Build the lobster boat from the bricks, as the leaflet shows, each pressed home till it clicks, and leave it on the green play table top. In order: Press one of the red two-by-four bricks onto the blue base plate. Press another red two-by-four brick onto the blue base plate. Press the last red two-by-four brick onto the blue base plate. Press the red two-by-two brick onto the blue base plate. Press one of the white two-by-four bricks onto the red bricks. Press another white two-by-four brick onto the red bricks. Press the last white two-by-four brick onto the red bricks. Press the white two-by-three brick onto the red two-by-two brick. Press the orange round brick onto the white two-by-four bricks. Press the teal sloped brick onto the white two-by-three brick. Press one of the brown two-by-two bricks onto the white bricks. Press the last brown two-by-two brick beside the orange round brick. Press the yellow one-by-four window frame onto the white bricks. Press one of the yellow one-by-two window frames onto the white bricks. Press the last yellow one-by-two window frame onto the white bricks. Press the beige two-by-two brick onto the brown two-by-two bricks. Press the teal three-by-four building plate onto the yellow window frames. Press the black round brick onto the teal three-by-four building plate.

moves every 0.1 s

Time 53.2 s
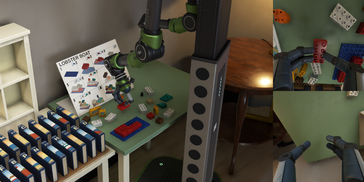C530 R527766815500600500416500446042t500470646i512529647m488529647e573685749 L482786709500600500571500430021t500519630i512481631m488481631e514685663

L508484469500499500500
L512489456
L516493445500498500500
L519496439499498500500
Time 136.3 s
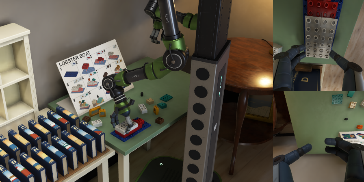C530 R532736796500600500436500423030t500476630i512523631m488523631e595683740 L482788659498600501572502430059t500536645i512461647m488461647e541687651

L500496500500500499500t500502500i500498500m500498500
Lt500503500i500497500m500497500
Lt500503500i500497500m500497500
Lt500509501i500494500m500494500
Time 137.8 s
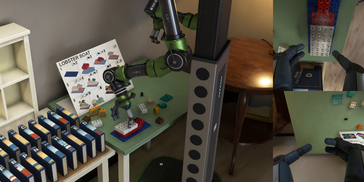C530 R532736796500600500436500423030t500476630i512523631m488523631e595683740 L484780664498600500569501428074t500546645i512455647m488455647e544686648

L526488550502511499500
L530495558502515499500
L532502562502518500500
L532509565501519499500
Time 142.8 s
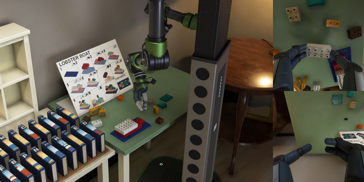C530 R532736796500600500436500423030t500476630i512523631m488523631e595683740 L505784706500600500542500409059t500538645i512462646m488462646e520690650

L487483440502479501500
L487484438502478502500
L488485440501478502500
L489488448500480502500
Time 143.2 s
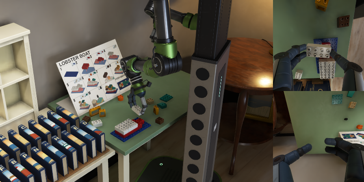C530 R532736796500600500436500423030t500476630i512523631m488523631e595683740 L501779687499600503561503421059t500538645i512462646m488462646e531687635

L491490458499483501500
L494499470499488500500
L496506481499492500500
L498509490499496500500
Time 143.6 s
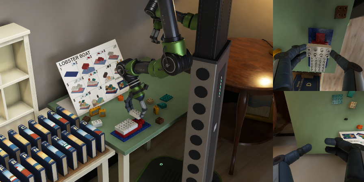C530 R532736796500600500436500423030t500476630i512523631m488523631e595683740 L499778678499600502571502430059t500538645i512462646m488462646e541684634

L499507495
hold
hold
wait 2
L500500500
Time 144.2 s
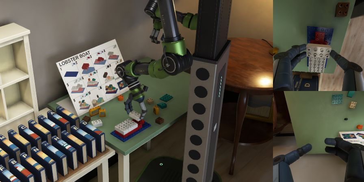C530 R532736796500600500436500423030t500476630i512523631m488523631e595683740 L499780677499600501572502431059t500538645i512462646m488462646e541685634

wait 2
L500503500t500483496i500514498m500514498
L501506500499500500500t500472492i500522496m500523496
L501511500t500467489i500527494m500527494
L501514500i500528494m500528494
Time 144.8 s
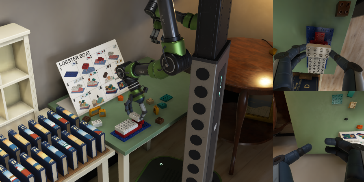C530 R532736796500600500436500423030t500476630i512523631m488523631e595683740 L499782677499600501572501431057t500536644i512462646m488462646e540685635

L499515499
L499514498i500528493
L499510498
hold
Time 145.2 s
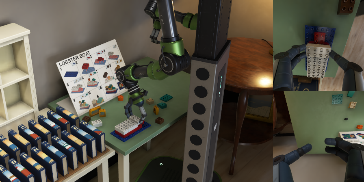C530 R532736796500600500436500423030t500476630i512523631m488523631e595683740 L499786677499600500572501430057t500536644i512462646m488462646e539686636

hold
L500501500
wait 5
L500500499
L500501499
L500502499501500500500
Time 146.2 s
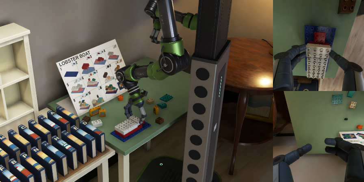C530 R532736796500600500436500423030t500476630i512523631m488523631e595683740 L498786677499600500572501431057t500536644i512462646m488462646e539686637

L500504499
L500505499
L501507499
L501511499
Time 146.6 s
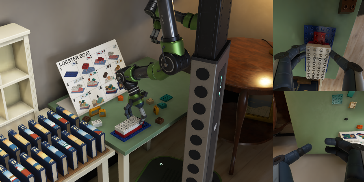C530 R532736796500600500436500423030t500476630i512523631m488523631e595683740 L498787677499600501572502431057t500536644i512462646m488462646e539686637

L502515498
L502515498
hold
hold
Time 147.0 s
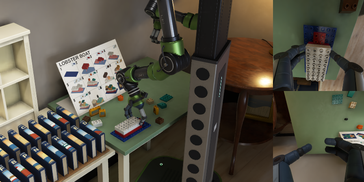C530 R532736796500600500436500423030t500476630i512523631m488523631e595683740 L499788677498600502572502431057t500536643i512462646m488462646e538686637

hold
hold
L501503499
L500496500t500476494i500521497m500521496
L500495500t500492499i500507500m500507500
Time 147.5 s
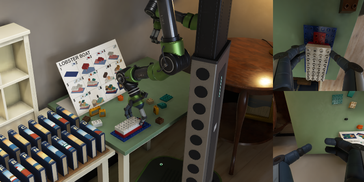C530 R532736796500600500436500423030t500476630i512523631m488523631e595683740 L499788677498600502572502431058t500536644i512462646m488462646e539686637

Lt500501500i500499500m500499500
L500496500t500502500i500498500m500498500
Lt500503500i500497500m500497500
Lt500503500i500497500m500497500
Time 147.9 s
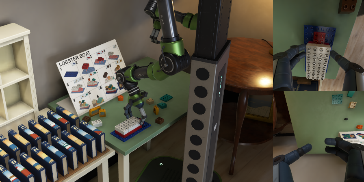C530 R532736796500600500436500423030t500476630i512523631m488523631e595683740 L498787676499600501572502431064t500539644i512459646m488459647e539686637

Lt500508501i500494500m500494500
Li500496500m500496500
Lt500505501
hold
hold
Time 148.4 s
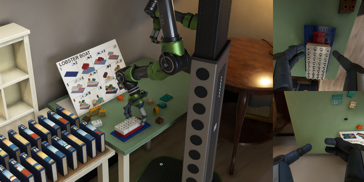C530 R532736796500600500436500423030t500476630i512523631m488523631e595683740 L498787676499600501572502431075t500547645i512455646m488455647e539686637

hold
L498489500500501500500
L495480500t500495501i500505501m500504500
L487476501499503499500t500487501i500513501m500512500
L477480502499505499500i500512500m500512500
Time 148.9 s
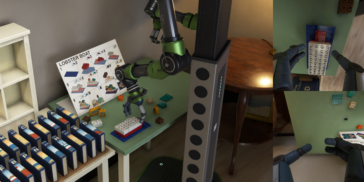C530 R532736796500600500436500423030t500476630i512523631m488523631e595683740 L497783677499600501571502430066t500542646i512459647m488458647e540685636

L461488503499509500500t500488500i500512500m500512500
L447495505499511500500t500496499i500503499m500503499
L436498505499514500500t500485496i500511498m500511498
L429499505499515500500t500496499i500503499m500503499
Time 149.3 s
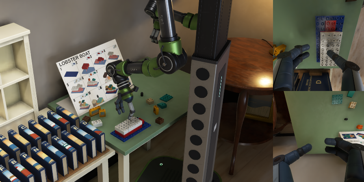C530 R532736796500600500436500423030t500476630i512523631m488523631e595683740 L483780678500600501563501423043t500530645i512470646m488469646e535688645

L426502504499516500500t500487497i500510498m500510498
L427506504499516501500t500505502i500498501m500499501
L432509504499515501500
L441511504499514501500
